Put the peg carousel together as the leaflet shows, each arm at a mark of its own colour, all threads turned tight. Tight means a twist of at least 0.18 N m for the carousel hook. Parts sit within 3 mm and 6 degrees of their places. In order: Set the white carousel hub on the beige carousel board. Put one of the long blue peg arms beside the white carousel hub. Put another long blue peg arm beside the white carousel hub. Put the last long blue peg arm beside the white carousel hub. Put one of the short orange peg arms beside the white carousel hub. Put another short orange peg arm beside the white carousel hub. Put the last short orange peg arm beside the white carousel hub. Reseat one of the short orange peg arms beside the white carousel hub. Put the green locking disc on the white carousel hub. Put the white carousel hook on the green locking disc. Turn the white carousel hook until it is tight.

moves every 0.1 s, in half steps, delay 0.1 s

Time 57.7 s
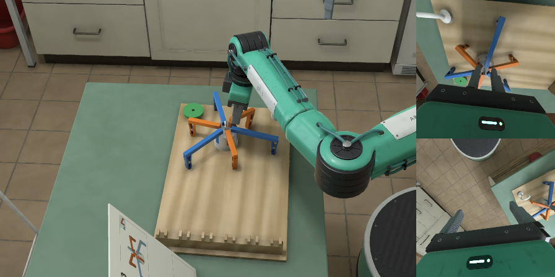C546 R577732588500600500458500409110e627688665 L515771528487599501462496408025e563719445

L510492522477600501500
L510492522475602499500
L511492520476602497500
L511494520475600495500e485486531
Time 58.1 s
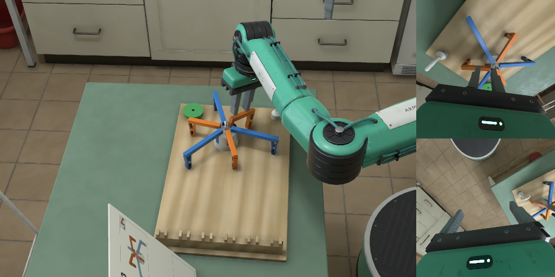C546 R577732588500600500458500409110e627688665 L516770533485599495413484454025e560717450

L510492522473600492500e486484533
L510490522474600490500e485486535
L511492520474598490500e488486532
L506506514478584491500e490490526
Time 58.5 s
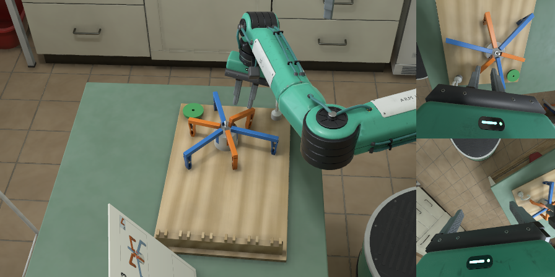C546 R577732588500600500458500409110e627688665 L518768538483598487409490541025e557713457

L501530504483556493500
L498534499491530495500
L500518500
L502500501500502500500
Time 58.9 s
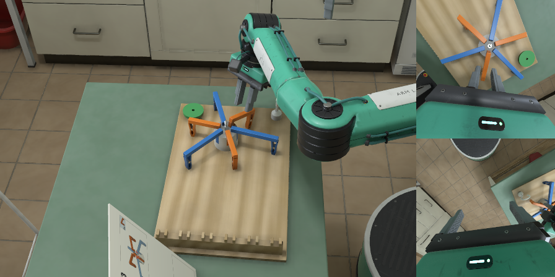C546 R577732588500600500458500409110e627687665 L518774539481597483431499572025e556714460

hold
hold
L499514498499500502500
L497530495
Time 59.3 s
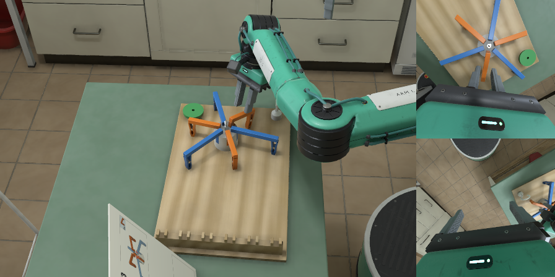C546 R577732588500600500458500409110e627687665 L518774539481597483431499572025e557714459

L496534493
L495528494
L499516496
L502504499500500500475
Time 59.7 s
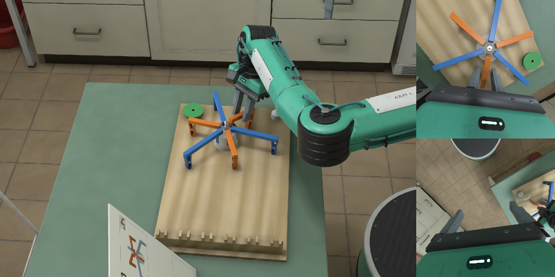C546 R577732588500600500458500409110e627687665 L517782537481597483431499572025e557717459

hold
hold
hold
L501494502
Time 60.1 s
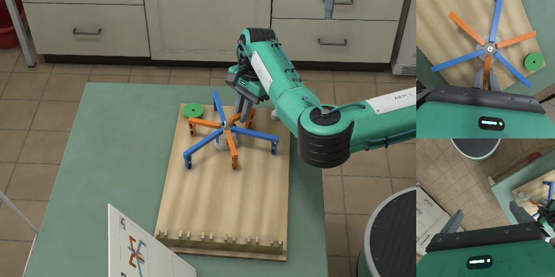C546 R577732588500600500458500409110e627687665 L517782537481597483431499572011e557717459

L503476503
L504458501502500499500
L504458499517500484500
L504470501530502469500
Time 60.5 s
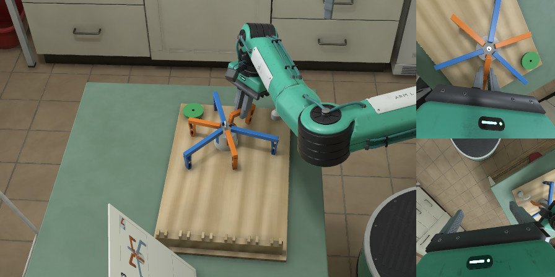C546 R577732588500600500458500409110e627687665 L517778537481597484431499572011e557716458

L502498501525502472500
L502524501513500485500
L502522501
L503506503
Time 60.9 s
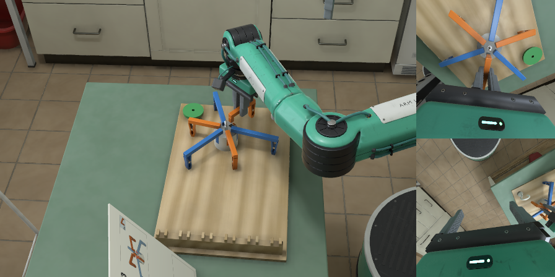C546 R577732588500600500458500409110e627687665 L517777537499600500431499573011e559718454

L504498501500500500500
hold
hold
L504498501502500499500
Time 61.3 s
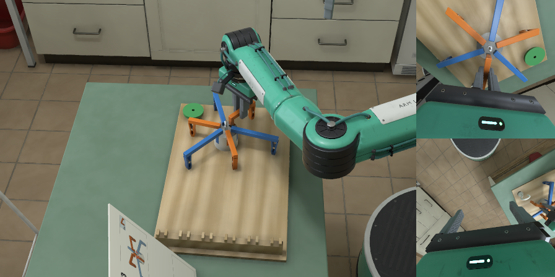C546 R577732588500600500458500409110e627687665 L517778537500600500431500573011e559719454

L503500503
L504500501
L504502501
L502510501
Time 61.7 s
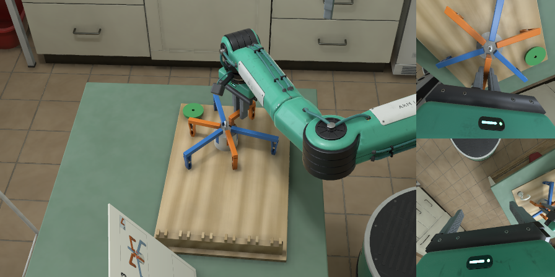C546 R577732588500600500458500409110e627687665 L517779537501600502431499573011e559719453

L502516501e495502509
L502518501
L502516501
L504508501
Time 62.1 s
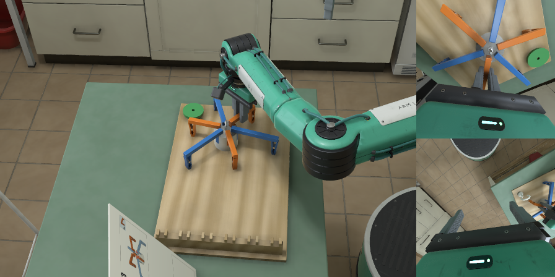C546 R577732588500600500458500409110e627689665 L517782537500600501431499573011e559720454

L504502501
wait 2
L502498501500500500514
hold
L504498501
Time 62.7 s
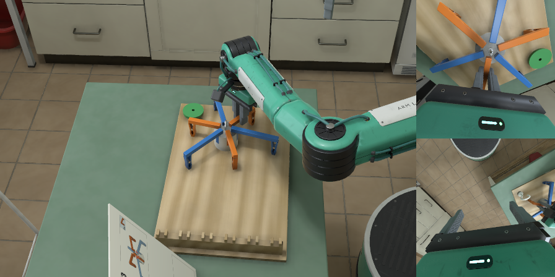C546 R577732588500600500458500409110e627688665 L517784537501600502431499573011e559721454

hold
hold
hold
L499482502
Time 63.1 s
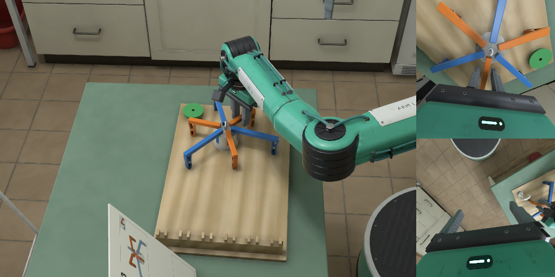C546 R577732588500600500458500409110e627688665 L517784537501600502431499573025e559721454

L494456505
L474448517
L441460537
L418478551
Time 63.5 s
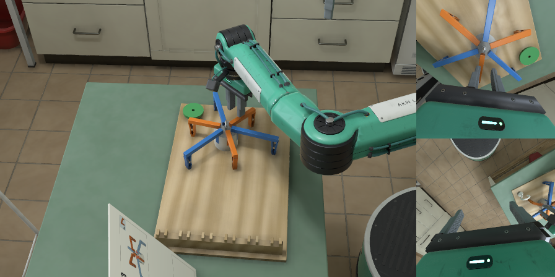C546 R577732588500600500458500409110e627688665 L512776540501600502431499573025e558718456

L408492556e471494604
L411506555499500502540
L418520551499500504540
L439538538499500504540
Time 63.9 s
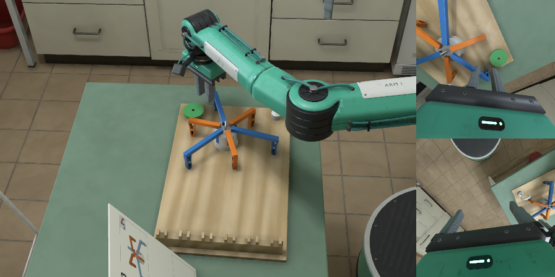C546 R577732588500600500458500409110e627689665 L493776552501600501431500573037e552718477

L470552518499500504526
L491544503
L501520498
L502502499
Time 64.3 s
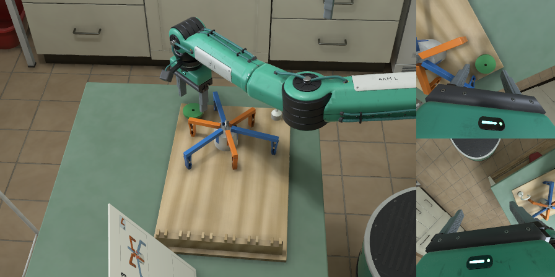C546 R577732588500600500458500409110e627688665 L486785556500600501431500573074e552723489

hold
hold
Re498496501 L504516501e502504513
L504532499e499512516
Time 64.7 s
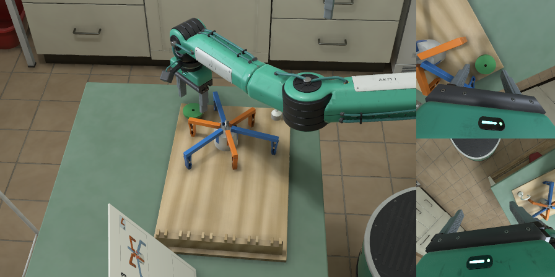C546 R577732588500600500458500409110e627688665 L486786556500600501431499573074e552723489

L504538499
L504534499
L502516501
hold
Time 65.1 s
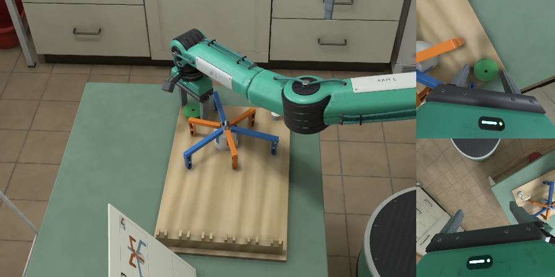C546 R577732588500600500458500409110e627688665 L486794556500600501431499573074e552726490

hold
L502496501500500500460
L502496501500500500460
L504498501500500500460
L504498499500500500490
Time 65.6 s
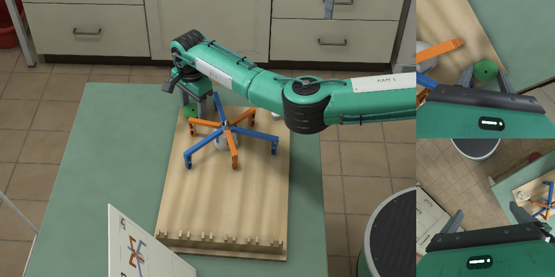C546 R577732588500600500458500409110e627688665 L486794556500600501431499573054e552726490

L502492499500500500490
L502470499500500500490
L507442496
L521424479
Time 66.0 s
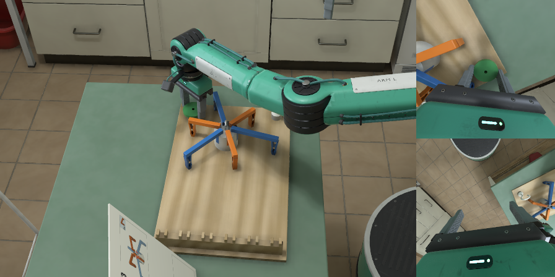C546 R577732588500600500458500409110e627688665 L486789555500600501431499573054e552724488

L537418459e501458440
L554436439
L566458426
L570470419
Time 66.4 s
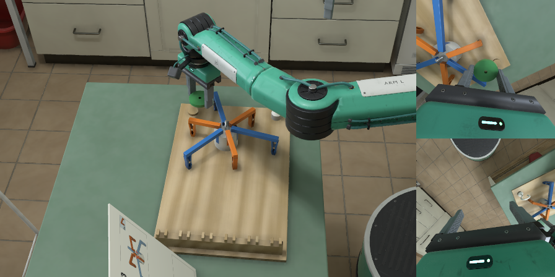C546 R577732588500600500458500409110e627687665 L495775545499600501431499573054e554717468

L566478424
L553496443
L536510465
L519512485
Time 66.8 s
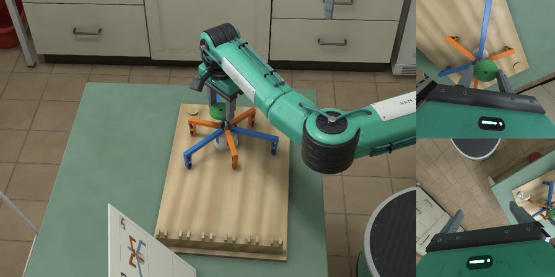C546 R577732588500600500458500409110e627688665 L507772530499600501431499573054e560717452

hold
hold
hold
L502500499e499496502
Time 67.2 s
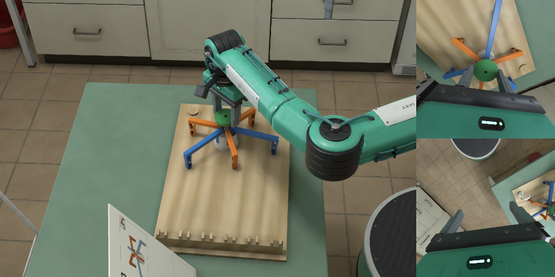C546 R577732588500600500458500409110e627688665 L508773529500600501431499573054e560717451

L502506499e499498502
L504514501
L504520501
L502520501
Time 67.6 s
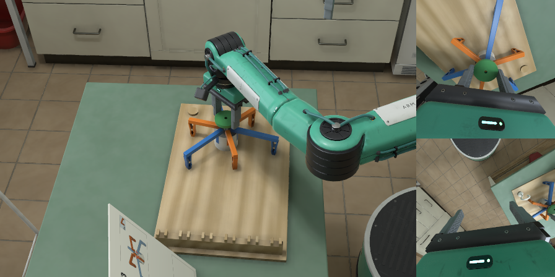C546 R577732588500600500458500409110e627688665 L508776529500600501431499573054e560718451

L502520501
L504512501
hold
hold
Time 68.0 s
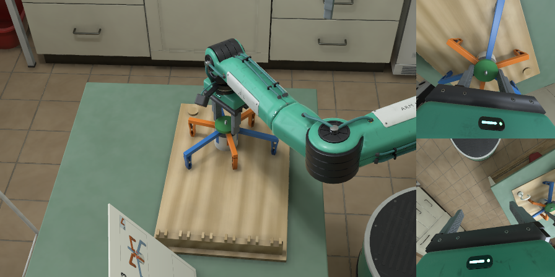C546 R577732588500600500458500409110e627688665 L508779529500600501431499573054e560719451

hold
L502500501500500500512
hold
hold
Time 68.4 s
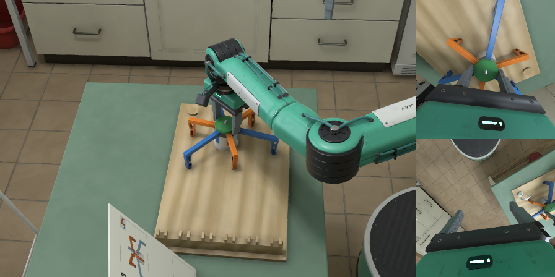C546 R577732588500600500458500409110e627688665 L508780528500600501431499573066e560719451

hold
L503482503
L505452504500498500500
L517430511500486500500
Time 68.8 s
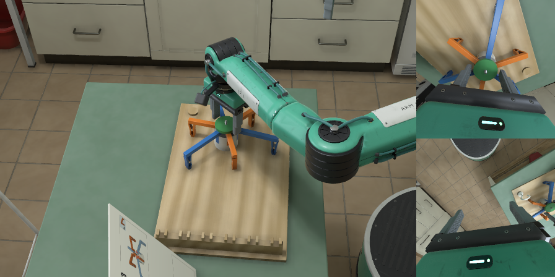C546 R577732588500600500458500409110e627688665 L508776529500600501431499572066e560718451

Re498504499 L543422530500462500500e496468507
L567434549500438500500e494470515
L586464561500422500500
L593494567500414500488
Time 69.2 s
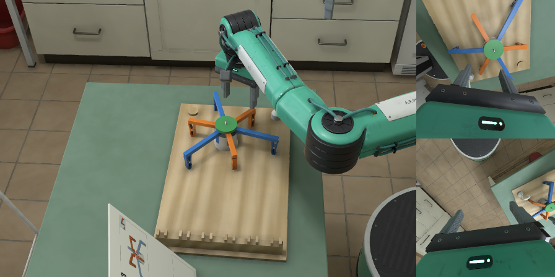C546 R577732588500600500458500409110e627688665 L522763538499600501407499537066e559712452

L591512567500412500500
L583536558501418498500e485514535
L566570545501432498500e489526530
L543586530501450498500e492538527
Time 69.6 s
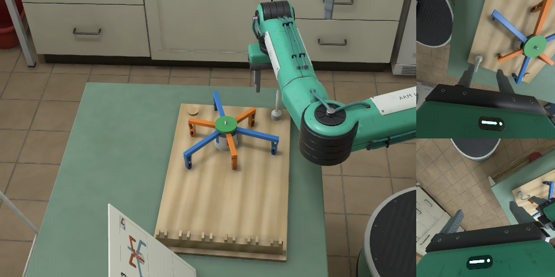C546 R577732588500600500458500409110e627688665 L539772551499600501403499477054e557715459

L519578512500472500500e496534513
L506554502500488500500
L502524499
L502500501
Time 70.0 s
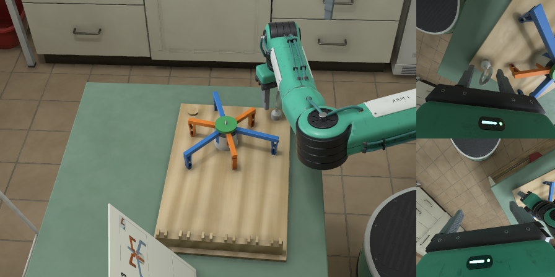C546 R577732588500600500458500409110e627688665 L541784552500600500407500464054e556721460

L504498501
hold
L502506501500498500500
L502524501500494500500
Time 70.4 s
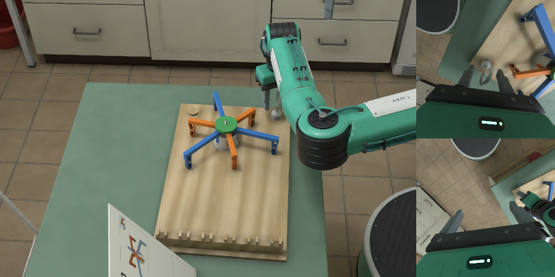C546 R577732588500600500458500409110e627688665 L541785552500600501407500463054e556721460

L502536501500494500500
L502538499500496500500
L502528501
hold
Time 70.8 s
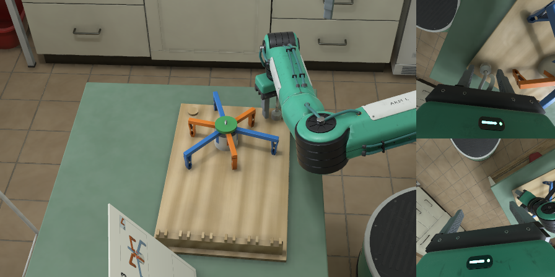C546 R577732588500600500458500409110e627688665 L541793552500600501408500460054e556725461

L502500501500500500460
L502498499500500500460
L502498499499500502460
L502498501499500502471
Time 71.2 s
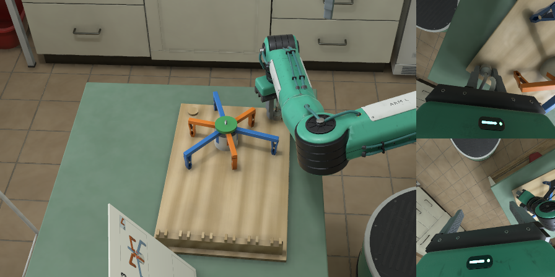C546 R577732588500600500458500409110e627688665 L541793552500600501408500460027e557725461

hold
hold
L502480501
L502448501
L497426497500484500500
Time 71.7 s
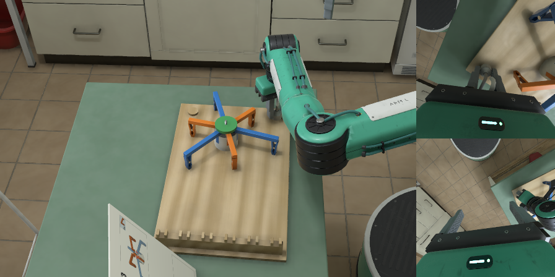C546 R577732588500600500458500409110e627688665 L541790552499600501408499460027e556723460

L485428487500448500500e501466488
L471444479500418500500
L462466472500402500500
L460482472500396500500
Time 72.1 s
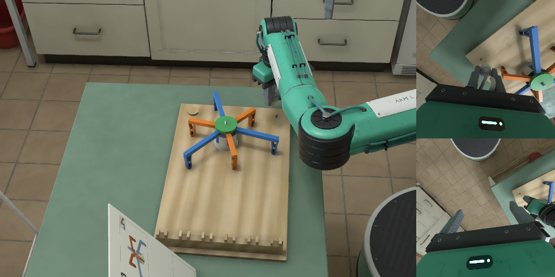C546 R577732588500600500458500409110e627688665 L536777549499600501435500424027e557718457

L460484472500392500500e506494487
L463484470500392500500e503492488
L463486470499392502500e503492490
L463488470499392502500
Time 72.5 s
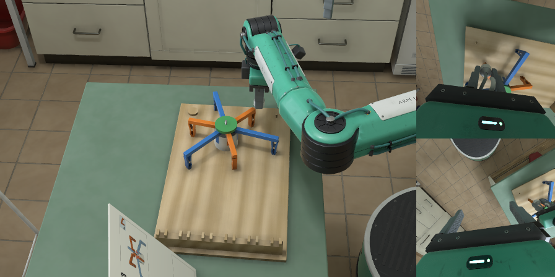C546 R577732588500600500458500409110e627687665 L528774543500600501502501400027e558717454

L460482472501392502500
L462484472502392501500
L463484470500392500500e500494500
L462486472500392500500e500492500
